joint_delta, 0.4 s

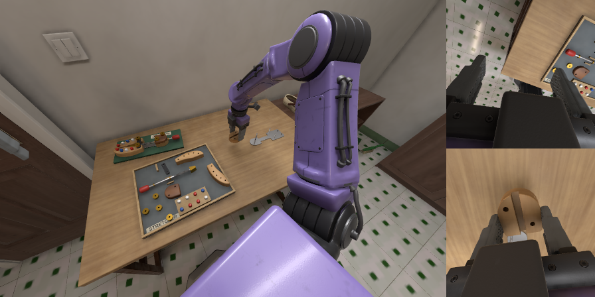R joints 151 21 -16 100 2 -54 -88, 479 -432 101, 1 1 -100, 100 -6 0, 55. L joints 142 9 17 58 16 -106 43, 600 240 316, 0 0 -100, 0 -100 0, 94. Torso joints 644. Base. Head -39 49. Camera 111 -49 597, 51 -41 -75, -63 -78 0

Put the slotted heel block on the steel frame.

R501573397441509483486490 L500500500500499501499500 B500500500 E500500
